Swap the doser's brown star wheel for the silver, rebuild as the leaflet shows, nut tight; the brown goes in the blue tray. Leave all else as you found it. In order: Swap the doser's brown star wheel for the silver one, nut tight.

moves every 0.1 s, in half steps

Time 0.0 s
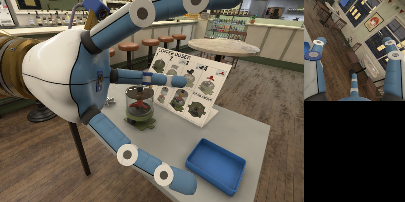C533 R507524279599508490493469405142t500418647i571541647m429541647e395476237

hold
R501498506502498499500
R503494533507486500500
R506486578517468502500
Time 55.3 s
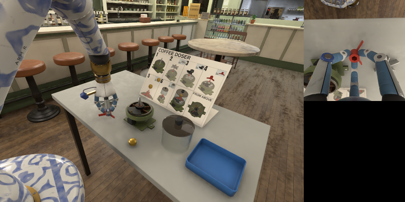C533 R453610384500600499469501595022t500481647i517510647m483510646e454495322

R499544498t500509496i489493494m510494495
R500522500t500503499i496497499m503498499
Rt500499500i501500500m499500500
Rt500499500i501501500m499501500
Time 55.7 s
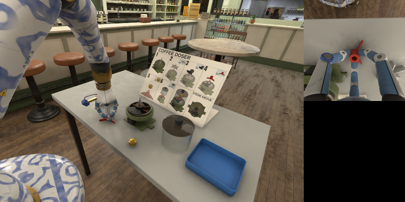C533 R452616384500600500469500595024t500480647i518510647m483510647e455497324

R502502499500498500500t500498500i501501500m499501500
Rt500498500i502501500m498501500
Rt500495500i505503500m495503500
R500498500t500495500
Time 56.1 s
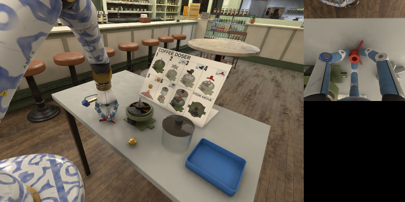C533 R453616384500600500468500595030t500476647i520512647m480512647e455497324

hold
hold
hold
hold
R500476500
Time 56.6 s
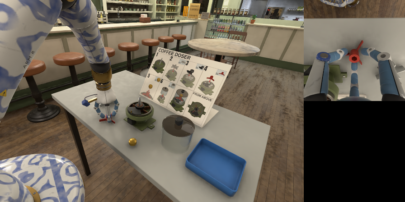C533 R453616384500600500468500595038t500473647i524514647m477513647e455497324

R500452500t500499500i501500500m498501500
R502430499
R509416499t500498500
R523406500t500498500i502501500m498501500
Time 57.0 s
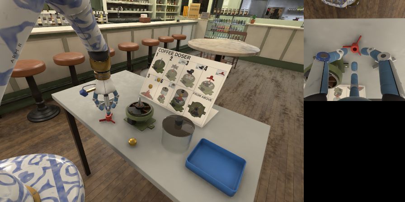C533 R453602384500600500468500595040t500472647i524514647m475514647e452491318

R537408499
R555420498t500497500i503502500m497501500
R569434499t500498500i501501500m499501500
R585452499t500497500i503502500m497502500
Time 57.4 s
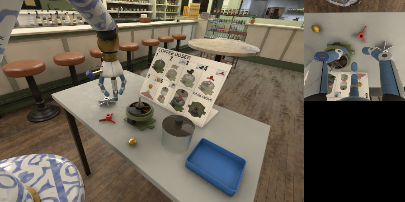C533 R462586384500600500468500595045t500469647i527515647m473515647e452488311

R594468498
R598486498
R591502497
R566524498
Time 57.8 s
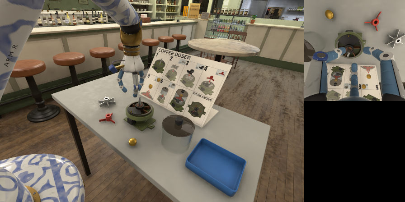C533 R484581384499600500468500595050t500467647i529517647m471517647e460492311

R537542499
R514554501
R504560500
R499558498
